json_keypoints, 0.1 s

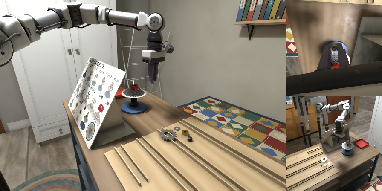R 758 -73 207, -1 0 -100, -97 -24 1, 16. Base. Camera 344 -548 377, 56 74 -38, 80 -60 3
{"arm": {"points": [758.9, -72.7, 326.6, 774.9, -68.7, 206.4, 740.3, -77.4, 206.8]}, "base": [0.0, 0.0, 0.000]}

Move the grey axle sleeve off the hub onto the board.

{"arm": {"points": [761.2, -124.3, 316.6, 770.7, -122.6, 196.5, 751.2, -127.1, 196.6]}, "base": [-0.1, 0.1, 0.000]}
